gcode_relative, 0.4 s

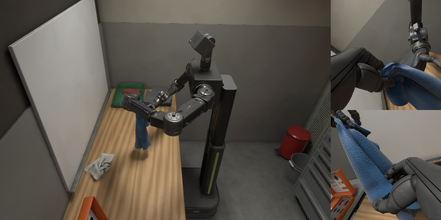R 398 84 349, -1 95 -31, 100 1 -1, 40, tips 13 13 104, 18 66 105, 3 66 105, -11 66 102, -23 68 92. L 468 124 472, 0 -42 -91, 16 90 -42, 2, tips 13 -34 105, 19 -50 107, 0 -48 108, -11 -39 102, -23 -40 92. Base. Camera 310 1260 1254, -1 -81 -59, -100 0 2

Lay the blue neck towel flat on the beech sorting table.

T1 G91 G1 X2.4 Y-0.1 Z-0.7 A0.0 B0.0 C0.0 S29.8
T1 M100 (thumb) -0.1 5.3 0.0
T1 M100 (index) 0.3 -5.0 -0.7
T1 M100 (middle) 0.0 -5.1 0.0
T1 M100 (ring) 0.0 -4.8 0.0
T1 M100 (little) 0.0 -4.0 0.0
T2 G91 G1 X0.0 Y0.0 Z0.0 A0.0 B0.0 C0.0 S0.0
